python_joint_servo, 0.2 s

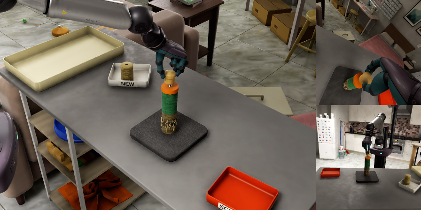R joints -22 27 -18 83 21 36 -20, 644 122 260, -2 0 -100, 97 26 -2, 31, tips 14 24 124, 23 69 125, 7 70 125, -10 43 56, -22 42 51. Torso joints 657. Base. Camera 371 -842 889, 19 78 -60, 97 -24 0
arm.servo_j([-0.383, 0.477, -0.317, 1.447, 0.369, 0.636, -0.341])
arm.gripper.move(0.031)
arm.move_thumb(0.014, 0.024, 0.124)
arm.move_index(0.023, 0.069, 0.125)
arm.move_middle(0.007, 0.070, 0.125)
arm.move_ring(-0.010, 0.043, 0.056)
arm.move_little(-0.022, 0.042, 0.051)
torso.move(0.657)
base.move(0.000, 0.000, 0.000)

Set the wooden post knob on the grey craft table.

arm.servo_j([-0.705, 0.487, -0.629, 1.461, 0.137, 0.652, 0.249])
arm.gripper.move(0.016)
arm.move_thumb(0.015, 0.041, 0.120)
arm.move_index(0.022, 0.062, 0.123)
arm.move_middle(0.006, 0.062, 0.123)
arm.move_little(-0.021, 0.041, 0.052)
